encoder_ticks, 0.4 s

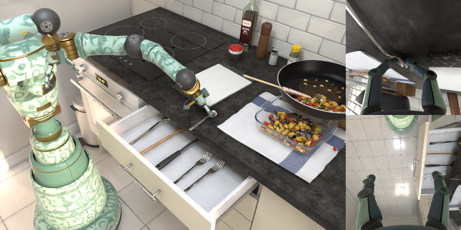R joints 143 14 -102 80 135 -98 -25, 358 8 411, 0 0 -100, 0 100 0, 83, tips 0 -50 96, 0 49 97. L joints 103 46 -114 50 80 -59 -17, 562 433 163, 36 38 -85, -86 49 -15, 10, tips 0 9 97, 0 -13 97. Torso joints 334. Camera 1134 -261 907, -57 51 -65, 68 74 -2
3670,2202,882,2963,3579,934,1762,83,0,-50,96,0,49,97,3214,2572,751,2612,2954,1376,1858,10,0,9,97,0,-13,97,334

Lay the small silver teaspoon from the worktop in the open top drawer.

3669,2201,882,2961,3579,933,1761,83,0,-49,96,0,49,97,3209,2569,750,2606,2957,1375,1855,0,0,-13,84,0,19,76,333
